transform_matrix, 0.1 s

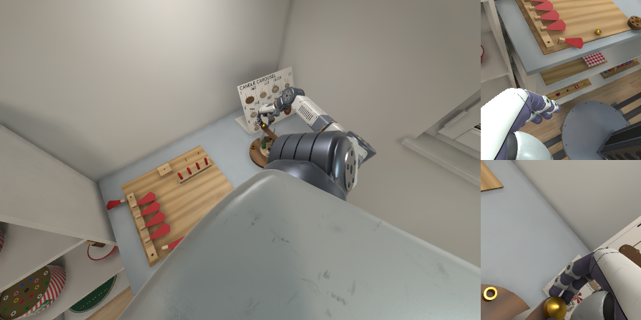R 323 -680 930, -1 0 -100, 100 -6 -1, 22, tips 14 28 124, 24 64 126, 6 65 126, -10 41 59, -21 40 53. L 151 332 1006, -57 -37 -74, -79 49 37, 96, tips 15 12 123, 21 -106 124, 4 -106 125, -13 -107 122, -28 -104 102. Base. Head -58 55. Camera 88 -62 1521, 30 -49 -82, -85 -53 0
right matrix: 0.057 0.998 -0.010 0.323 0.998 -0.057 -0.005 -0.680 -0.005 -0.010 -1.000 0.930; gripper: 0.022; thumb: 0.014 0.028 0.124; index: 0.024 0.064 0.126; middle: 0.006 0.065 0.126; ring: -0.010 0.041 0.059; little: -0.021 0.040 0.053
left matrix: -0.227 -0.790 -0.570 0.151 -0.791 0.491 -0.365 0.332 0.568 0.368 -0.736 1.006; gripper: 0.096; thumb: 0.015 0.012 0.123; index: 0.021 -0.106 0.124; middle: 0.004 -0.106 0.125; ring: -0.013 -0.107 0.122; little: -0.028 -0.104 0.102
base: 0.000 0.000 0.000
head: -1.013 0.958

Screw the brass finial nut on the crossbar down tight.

right matrix: 0.491 0.871 -0.010 0.323 0.871 -0.491 -0.004 -0.679 -0.008 -0.007 -1.000 0.930; gripper: 0.007; thumb: 0.016 0.035 0.122; index: 0.023 0.060 0.125; middle: 0.006 0.059 0.124; ring: -0.010 0.041 0.057; little: -0.021 0.041 0.052
left matrix: -0.227 -0.789 -0.570 0.151 -0.791 0.491 -0.365 0.333 0.568 0.368 -0.736 1.006
head: -1.011 0.958
